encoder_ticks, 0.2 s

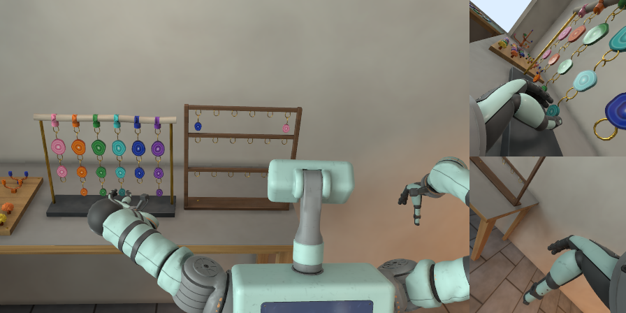R joints 80 147 -38 132 144 -68 43, 386 -358 1024, 0 0 -100, 100 0 0, 81, tips 13 -10 103, 18 89 104, 3 90 105. L joints 108 78 -123 90 20 -82 -110, 716 494 869, 100 -1 0, -1 -100 0, 29, tips 13 -19 105, 18 -60 106, 4 -60 105. Torso joints 95. Base. Camera -585 250 1707, 88 -10 -47, -8 -100 6
2963,3726,1620,3552,3681,1272,2532,81,13,-10,103,18,89,104,3,90,105,3271,2938,651,3076,2272,1120,794,29,13,-19,105,18,-60,106,4,-60,105,95,0,0,2048

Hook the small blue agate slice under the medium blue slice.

2963,3726,1620,3552,3681,1272,2532,81,13,-10,103,18,89,104,3,90,105,3270,2947,652,3092,2271,1108,797,29,13,-19,105,18,-60,106,4,-60,105,95,0,0,2048
